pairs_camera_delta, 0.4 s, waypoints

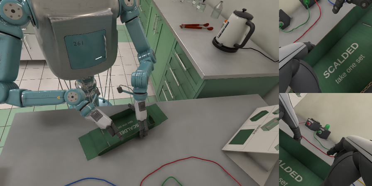R -113 173 691, 34 72 61, 67 27 -69, 72, tips 14 -13 123, 15 104 124, 6 44 74. L -23 138 783, -27 56 79, -39 -81 44, 96, tips 15 37 106, 21 -130 107, 4 -130 109. Base. Camera 695, 14 -66 -74

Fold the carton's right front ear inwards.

R: position x=+4 y=-17 z=+10 rotation rx=+0.1 ry=-0.1 rz=+0.2 grip=-1 thumb thumb_x=+0 thumb_y=+1 thumb_z=+0 index index_x=+0 index_y=+1 index_z=+0 middle middle_x=+0 middle_y=+0 middle_z=+0 | L: position x=+0 y=+3 z=+3 rotation rx=-0.7 ry=+0.3 rz=-0.2 thumb thumb_x=-1 thumb_y=-3 thumb_z=+2 index index_x=+0 index_y=+1 index_z=+0 middle middle_x=+0 middle_y=+0 middle_z=+0 | base forward=+0 left=+0 turn_left=+0.0
